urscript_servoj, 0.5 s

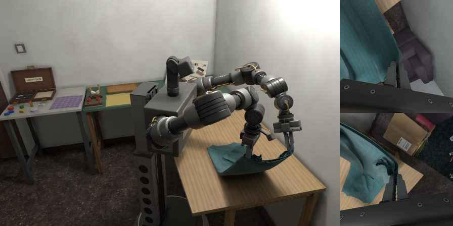R joints 135 25 -115 113 -70 36 9, 465 -188 324, 0 0 -100, -24 -97 0, 5. L joints 113 3 -100 71 -57 17 64, 640 -76 321, 27 -45 -85, 91 -15 38, 5. Torso joints 694. Base. Camera 465 -1146 1044, -31 82 -48, 94 34 -4
servoj([2.3610, 0.4359, -2.0133, 1.9659, -1.2267, 0.6202, 0.1515]) # right
rq_move(243) # right
servoj([1.9767, 0.0459, -1.7402, 1.2332, -0.9891, 0.2993, 1.1184]) # left
rq_move(243) # left
set_torso([0.694])
set_base([0.000, 0.000, 0.0000])

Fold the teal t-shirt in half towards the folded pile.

servoj([2.3489, 0.3608, -1.9493, 2.0144, -1.1981, 0.6194, 0.1529]) # right
rq_move(239) # right
servoj([2.0357, 0.0729, -1.7898, 1.2974, -1.0706, 0.3755, 0.9949]) # left
rq_move(239) # left
set_base([0.000, 0.000, -0.0006])
